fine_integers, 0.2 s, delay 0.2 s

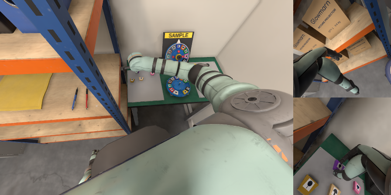R 554 -193 344, 1 0 -100, 89 -45 1, 10, tips 13 22 104, 13 54 105, 6 36 57. L 177 244 81, -1 0 -100, -100 0 1, 81, tips 13 10 103, 18 -89 104, 3 -90 105. Base. Camera 102 -29 903, 39 -22 -89, -42 -91 4
55432,-19324,34432,26750,16384,67,1025,1263,2237,10392,1293,5398,10494,550,3645,5691,17748,24387,8069,22184,-22186,-52,8060,1275,1038,10330,1781,-8904,10426,343,-8953,10525,0,0,0

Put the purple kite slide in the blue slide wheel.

51686,-21874,37160,21257,23110,15,0,1353,3210,10152,1435,4415,10208,550,3647,5433,17751,24374,8075,22192,-22192,-53,8060,1276,1029,10333,1781,-8899,10428,343,-8947,10526,-3,0,3
